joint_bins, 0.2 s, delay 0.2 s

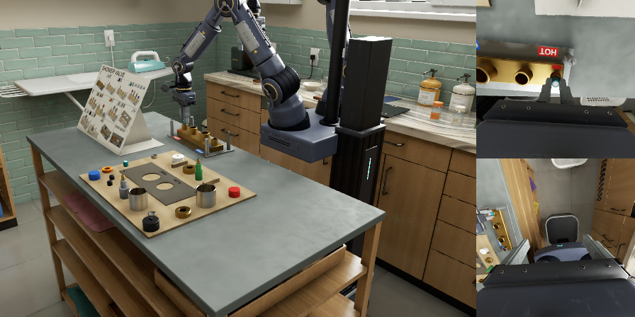R joints -50 31 0 74 -13 90 51, 371 70 346, 0 0 -100, 0 -100 0, 110. L joints 2 28 -32 104 -5 41 61, 410 398 71, 0 0 -100, 100 -7 0, 16. Torso joints 561. Base. Camera -947 1272 563, 70 -60 -38, -65 -76 1

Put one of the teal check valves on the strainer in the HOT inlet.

128 128 128 128 128 128 128 255 128 128 128 128 128 128 128 22 128 128 128 128
